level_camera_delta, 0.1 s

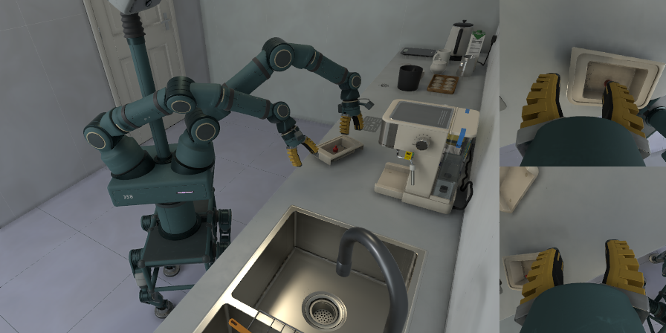R 163 663 1036, 50 83 -26, -80 32 -52, 57. L 379 662 1227, 8 96 -26, -84 -7 -54, 57. Camera 1550, -4 55 83, 100 7 0

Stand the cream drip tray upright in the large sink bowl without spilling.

R502501502500500500499 L501500500500500500499
